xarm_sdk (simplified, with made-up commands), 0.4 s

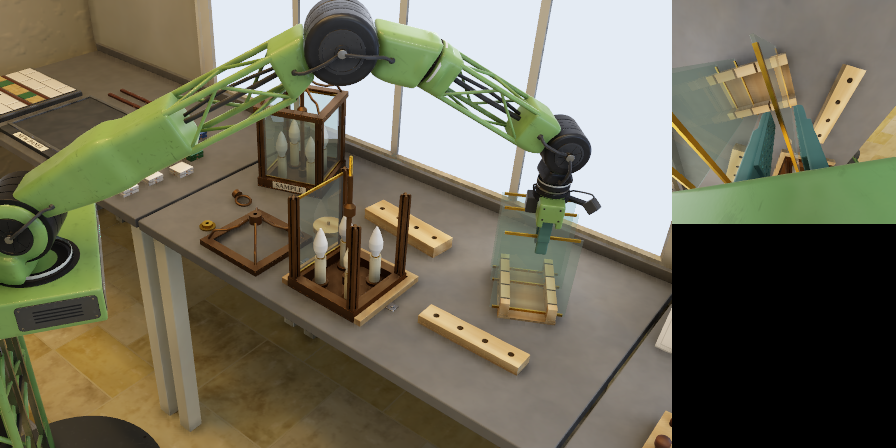R 1045 -262 183, 1 2 -100, -49 -87 -3, 26. Base. Camera 258 -1290 1029, 27 80 -54, 95 -31 2
arm.set_servo_cartesian([1045.0, -261.7, 183.4, -178.5, -0.1, -29.1])
arm.set_gripper_position(211)
base.move(0.0, 0.0, 0.0)

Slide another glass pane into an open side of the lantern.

arm.set_servo_cartesian([1044.5, -262.0, 183.0, -178.5, -0.1, -29.1])
arm.set_gripper_position(4)
base.move(-0.1, 0.2, 0.0)
